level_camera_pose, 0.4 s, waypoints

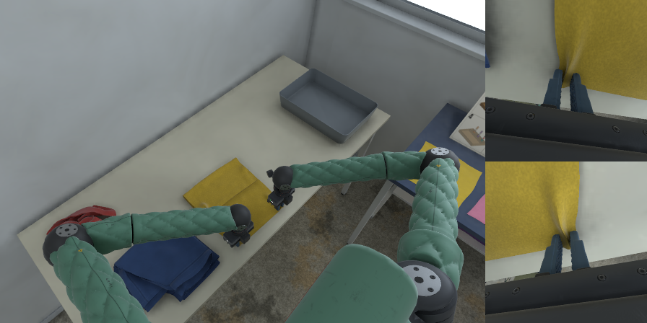R 145 1203 650, 0 100 0, 72 1 69, 14. L -20 1203 495, 0 100 0, 73 0 69, 13. Base. Camera 1219, 0 81 59, 100 1 0
R536801413500600500572501569014 L495801374500600500573500569013 B500500500

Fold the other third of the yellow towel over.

R536801412500600500572500569007 L496801374500600500573500569007
